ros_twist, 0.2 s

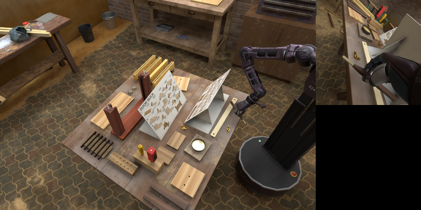R 304 -246 86, 0 0 -100, 97 -26 0, 9, tips 13 29 104, 20 51 105, 5 51 105, -8 35 48, -16 30 49. Base. Camera 1122 263 1232, -25 -59 -77, -88 47 -8

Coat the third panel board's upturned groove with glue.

twist: {linear: {x: 0.002, y: 0.001, z: 0.000}, angular: {x: 0.00, y: 0.00, z: 0.00}}
gripper: {position: 0.000}
thumb: {thumb_x: 0.000, thumb_y: 0.000, thumb_z: 0.000}
index: {index_x: 0.000, index_y: 0.000, index_z: 0.000}
middle: {middle_x: 0.000, middle_y: 0.000, middle_z: 0.000}
ring: {ring_x: 0.000, ring_y: 0.000, ring_z: 0.000}
little: {little_x: 0.000, little_y: 0.000, little_z: 0.000}
cmd_vel: {linear: {x: 0.136, y: 0.077}, angular: {z: -0.11}}
